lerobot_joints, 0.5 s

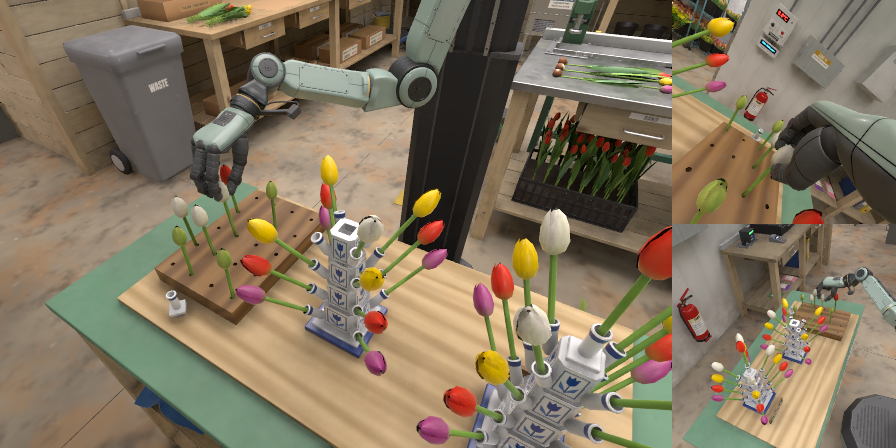R joints 51 11 94 39 -63 -45, 561 -369 988, 34 -4 -94, 92 -17 34, 22, tips 20 34 148, 31 75 150, 8 76 150, -13 50 73. Torso joints 785. Camera 1029 113 1431, -68 -32 -66, -41 91 -2
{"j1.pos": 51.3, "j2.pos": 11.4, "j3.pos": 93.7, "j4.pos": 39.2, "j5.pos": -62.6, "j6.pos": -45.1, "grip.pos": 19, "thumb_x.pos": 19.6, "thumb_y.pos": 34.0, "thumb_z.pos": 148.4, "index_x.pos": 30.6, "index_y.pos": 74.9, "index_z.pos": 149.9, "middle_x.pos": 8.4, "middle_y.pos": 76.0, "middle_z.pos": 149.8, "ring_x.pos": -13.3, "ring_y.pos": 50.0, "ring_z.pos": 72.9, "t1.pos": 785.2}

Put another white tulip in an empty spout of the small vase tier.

{"j1.pos": 49.4, "j2.pos": 12.8, "j3.pos": 99.7, "j4.pos": 35.8, "j5.pos": -68.3, "j6.pos": -38.0, "grip.pos": 6, "thumb_x.pos": 19.6, "thumb_y.pos": 38.8, "thumb_z.pos": 147.5, "index_x.pos": 30.0, "index_y.pos": 73.3, "index_z.pos": 149.4, "middle_x.pos": 8.4, "middle_y.pos": 75.0, "middle_z.pos": 149.3, "ring_x.pos": -13.3, "ring_y.pos": 50.1, "ring_z.pos": 71.7, "t1.pos": 785.2}
